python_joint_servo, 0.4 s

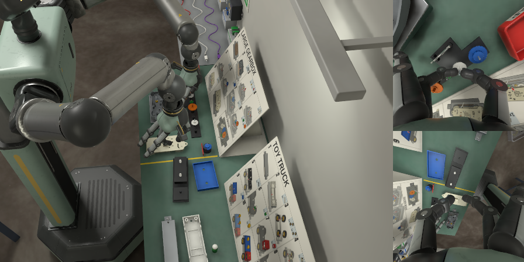R joints 140 39 -129 122 -68 31 -37, 446 -222 239, -3 -1 -100, -93 -36 3, 14, tips 0 -16 145, 23 102 130, 0 15 146, -23 102 129. L joints 102 28 -121 97 -62 10 24, 529 152 32, -3 -3 -100, 70 71 -5, 3, tips 0 13 129, 23 -97 134, 0 -8 130, -23 -97 133. Torso joints 700. Base. Camera 445 -957 1251, 6 60 -80, 99 -10 0
right.servo_j([2.449, 0.689, -2.257, 2.126, -1.193, 0.534, -0.640])
right.gripper.move(0.014)
right.move_thumb(0.000, -0.016, 0.145)
right.move_index(0.023, 0.102, 0.130)
right.move_middle(0.000, 0.015, 0.146)
right.move_ring(-0.023, 0.102, 0.129)
left.servo_j([1.774, 0.483, -2.111, 1.693, -1.089, 0.167, 0.420])
left.gripper.move(0.003)
left.move_thumb(0.000, 0.013, 0.129)
left.move_index(0.023, -0.097, 0.134)
left.move_middle(0.000, -0.008, 0.130)
left.move_ring(-0.023, -0.097, 0.133)
torso.move(0.700)
base.move(0.000, 0.000, 0.000)

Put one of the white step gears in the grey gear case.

right.servo_j([2.448, 0.689, -2.257, 2.128, -1.193, 0.532, -0.639])
right.move_thumb(0.000, -0.016, 0.144)
left.servo_j([1.856, 0.497, -2.100, 1.741, -1.125, 0.222, 0.440])
left.gripper.move(0.001)
left.move_thumb(0.000, 0.012, 0.128)
left.move_index(0.023, -0.100, 0.131)
left.move_middle(0.000, -0.007, 0.130)
left.move_ring(-0.023, -0.098, 0.134)
